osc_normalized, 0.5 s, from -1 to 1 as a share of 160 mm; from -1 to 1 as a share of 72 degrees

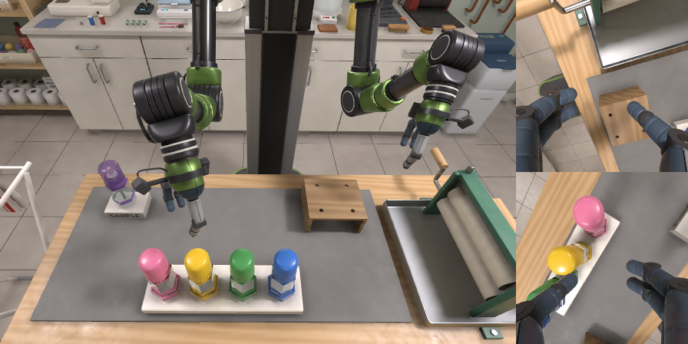R 672 -222 239, 12 -15 -98, -81 -59 -1, 58, tips 0 -38 145, 12 37 146, -12 37 146. L 474 301 232, 0 -1 -100, 93 -37 1, 60, tips 0 40 146, 12 -38 146, -12 -38 147. Base. Camera 988 -83 734, -66 1 -75, 0 100 2

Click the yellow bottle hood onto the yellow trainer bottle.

[-0.299, -0.121, -0.023, 0.087, 0.041, -0.136, 0.07, 0.000, 0.000, 0.000, 0.000, 0.000, 0.000, 0.000, 0.000, 0.000, -0.001, -0.002, 0.001, 0.000, 0.000, 0.000, 0.05, 0.000, 0.000, 0.000, 0.000, 0.000, 0.000, 0.000, 0.000, 0.000, 0.000, 0.000, 0.000]
